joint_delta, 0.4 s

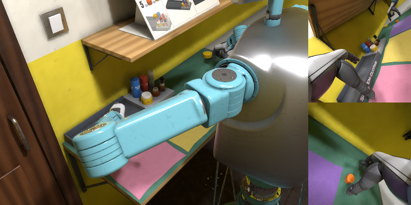R joints 17 75 -35 114 27 -54 70, 452 -430 58, 7 -2 -100, 94 -33 7, 54, tips 15 -1 126, 15 93 126, 6 44 73. L joints 98 75 -125 117 15 -3 61, 459 244 117, 27 -26 -93, -68 63 -37, 96, tips 15 12 123, 21 -106 124, 4 -106 125. Torso joints 336. Base. Camera -217 738 813, 57 -57 -60, -75 -66 -9

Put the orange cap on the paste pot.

R494486495488483508502494t500505499i500496499m500500500 B500500500
